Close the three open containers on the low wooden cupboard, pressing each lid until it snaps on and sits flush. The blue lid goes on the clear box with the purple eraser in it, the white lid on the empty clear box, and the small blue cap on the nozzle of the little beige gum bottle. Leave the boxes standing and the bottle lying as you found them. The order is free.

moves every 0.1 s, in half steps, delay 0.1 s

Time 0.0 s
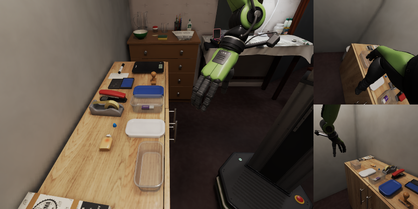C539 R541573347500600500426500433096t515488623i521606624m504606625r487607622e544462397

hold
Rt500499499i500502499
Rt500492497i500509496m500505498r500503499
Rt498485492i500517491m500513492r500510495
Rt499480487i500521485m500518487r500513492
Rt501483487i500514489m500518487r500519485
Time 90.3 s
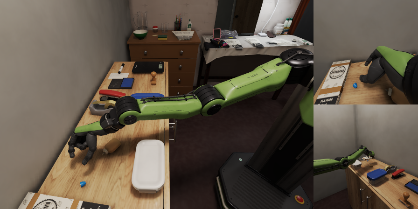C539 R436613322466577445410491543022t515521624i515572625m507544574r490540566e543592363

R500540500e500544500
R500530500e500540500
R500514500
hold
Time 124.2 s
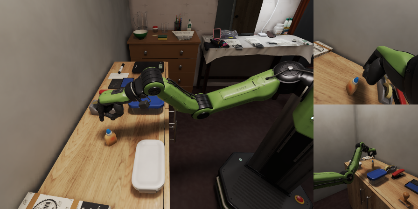C539 R452598352462592493408462511000t520542600i515565628m506544574r490540566e543611381

Rt498463506
Rt499482499
Rt499493498i500506498
hold
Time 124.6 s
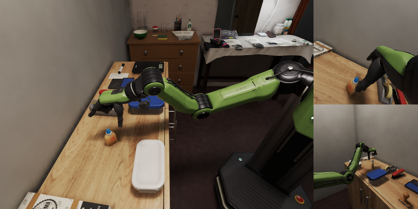C539 R452598352462592493408462511067t515490624i515602625m506544574r490540566e543611381

hold
R498502496512492497500t500510502i500495501
R498506494523484493500t500518502i500488501
R497510493533476491500i500489500
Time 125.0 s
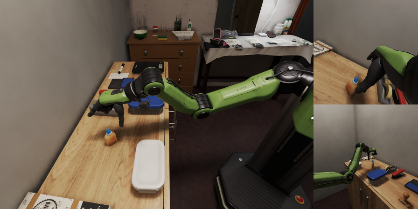C539 R452599352463593496407463505062t515493624i515598626m506544574r490540566e543609379

R500514494540470488500t500511500
R500514494544466486500t500511500i500492499
R499514492544464486500t500512500i500489500
R499514492543464489500t500511500i500488500
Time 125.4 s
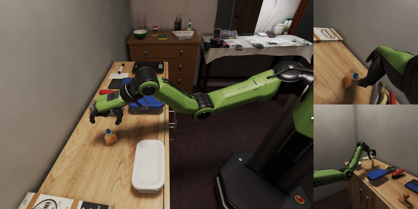C539 R452602351470594517407475474039t515511625i515586625m506544574r490540566e542605374

R500514494540464488500t500509500i500488500
R500514494536468488500t500499500i500498500
R500512496529472491500t500504499i500495499m500500498r500500498
R501520497519482494500i499496500m501500500r500500501
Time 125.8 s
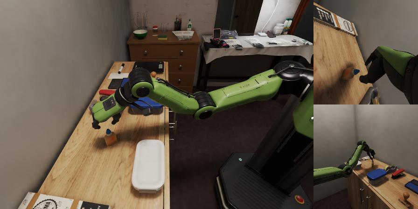C539 R452605351471589535415494447026t515518625i515575625m506543574r490540566e542601371

R501526497512490497500i500495499m500500499r501500500
R501520497t500501500i500499500m500500501r500500501
Rt500502500i500498500
Rt500504500i500496500m500500498r500500497
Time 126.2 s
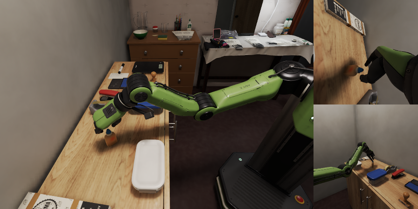C539 R452609350470587540419500441020t515522624i515571625m506543574r490540566e542603370

Rt500501500i500499500m500500501r500500501
R500500500t500499500i500501500m500500501r500500501
R500508500
R500514500
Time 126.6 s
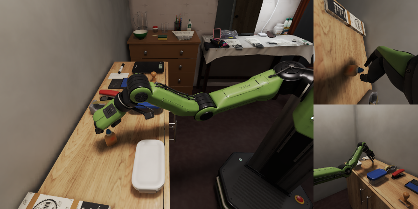C539 R452609350470587540419500441018t515524624i515570625m506543574r490540566e542603370

R500516500
R500514500500500500500
R500508500
R500502500500500500500
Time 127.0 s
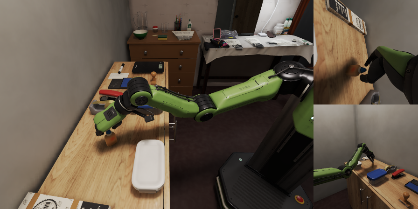C539 R452612350471587541419500442019t515523624i515571625m506543574r490540566e542605371

hold
hold
Rt500504500i500496500
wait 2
Rt500503500i500496500
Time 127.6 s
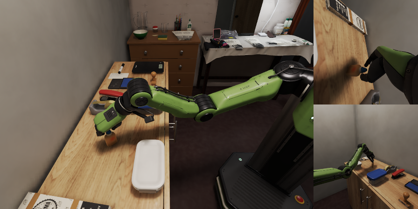C539 R452612350471587541419500442014t515527624i516567625m506543574r490540566e542605371

Rt500503500
Ri500496500
Rt500503500i500496500
Rt500503500i500496500
Rt500503500i500496500
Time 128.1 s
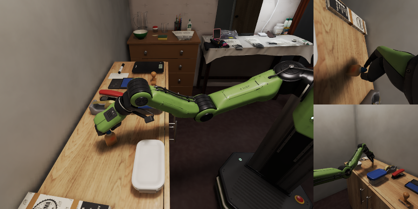C539 R452612350471587541419500442008t515530624i516562625m506543574r490540566e542605371

Rt500503500i500495500
Rt499503500i500495500
R500500500t500501500i500498499
Rt501503499i501497498m500500498r500500498
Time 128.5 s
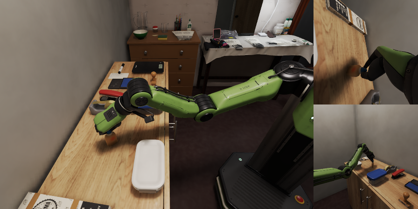C539 R452612350471587541419500442004t515532624i516559626m506543574r490540566e542605371

Rt501506499i501495499m500500497r500500497
R500498500m500500497r500500497
R500492500m500500497r500500497
R500488500
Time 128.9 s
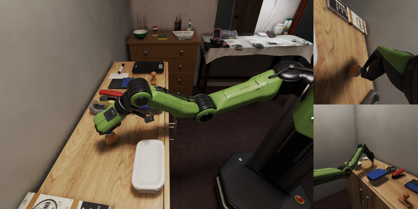C539 R452612350471587541419500442004t515532624i516559626m506543572r490540563e542604371

R500486500
R502488499m500500498r500501499
R502494499500500500500
R500498500
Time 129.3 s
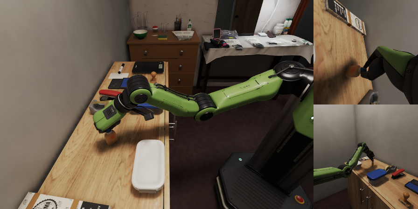C539 R452609350471587540419500441004t515533625i516559626m506544569r490541561e542603371

hold
hold
R493496488488508492500
R485494478477516486500
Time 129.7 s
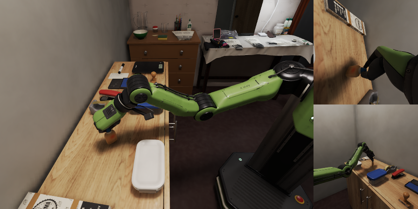C539 R452609350471587540419500441004t515533625i516559626m506544568r490541561e542603371

R479494474474518483500
R478500479474518483500
R483502479472520485500
R489506483471522488500
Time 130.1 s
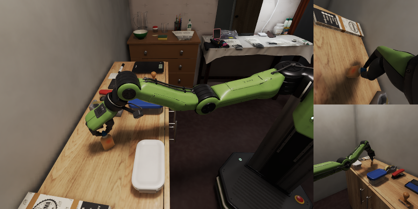C539 R448609345486595526412500452004t515533625i516559626m506544568r490541561e540588366

R493510503475532491500
R496516528477540492500
R497522545486536497500
R499524550496528500500
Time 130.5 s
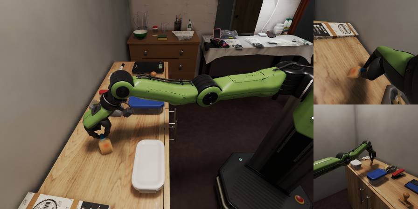C539 R447612345497600509404500473004t515533625i516559626m506544568r490541561e540581367

R500534548500522500500
R500540543500520500500
R501544534502516499500
R501546528502514499500
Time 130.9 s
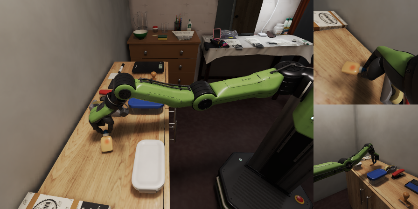C539 R447618355499600507400500491004t515533625i516559626m506544568r490541561e539591372

R501542519500510500500
R500532511500508500500
R500518504
hold
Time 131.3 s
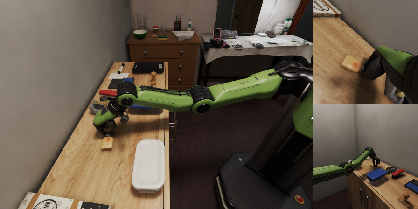C539 R447627360500600507400500500003t515533625i516559626m506544568r490541561e540598375

hold
hold
Rt501502499i500497499
R502500499t499500500i500500501
Rt500498500i500502500
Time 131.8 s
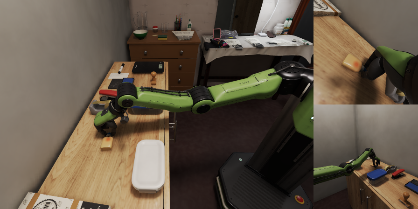C539 R447628360500600507400500500004t515532624i516559626m506544568r490541561e540598375

Rt500497500i500503499
Rt500496500i499504499
Rt500493500i499509500m500500502r500500501
Rt500487500i499515500r500499503
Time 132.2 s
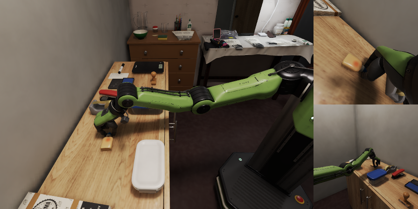C539 R447628360500600507400500500008t515529625i516562626m506544568r490541561e540598375

Rt500490500m500500502r500499504
Rm500500502
Ri500502500m500500504r500500502
hold
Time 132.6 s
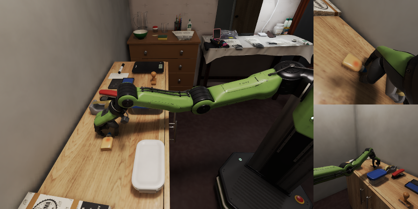C539 R447628360500600507400500500027t515518625i515576626m506543571r490540565e540598375

Ri500499500r500500501
R501490502
R503476503
R513456505501500497500
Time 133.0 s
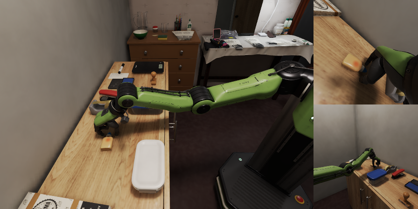C539 R447626360500600507400500500027t515517625i515576626m506543574r490540566e540597375

R530440509502500495500
R539424510502502495500
R544416508
R545418505501500502500
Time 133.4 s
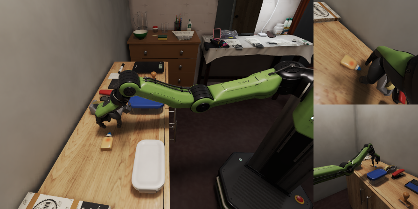C539 R453613362503600508400503500027t515517625i515576626m506543574r490540566e540596377

R544428502
R539442501501500502500
R535452501
R524468501500500500500
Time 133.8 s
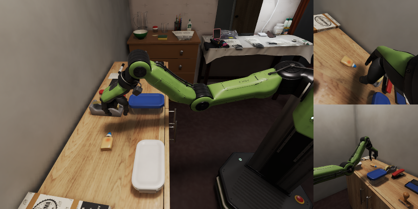C539 R461599362501600509400501500027t515517625i515576626m506543574r490540566e539596377

R512484502
hold
R500502500
hold
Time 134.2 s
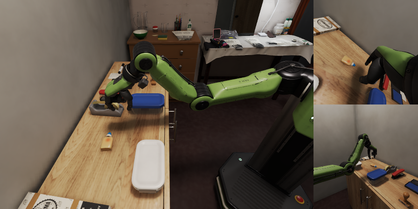C539 R464595362501600509400501500027t515517625i515576626m506543574r490540566e539595378

hold
hold
hold
hold
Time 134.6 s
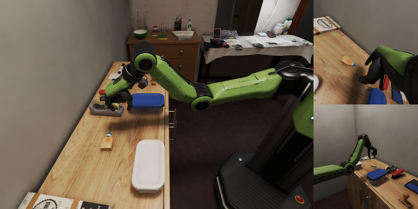C539 R464595362501600509400501500027t515517625i515576626m506543574r490540566e539595378

hold
hold
hold
hold
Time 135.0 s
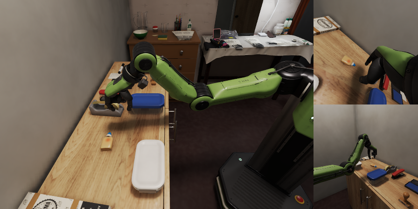C539 R464595362501600509400501500027t515517625i515576626m506543574r490540566e539595377

done
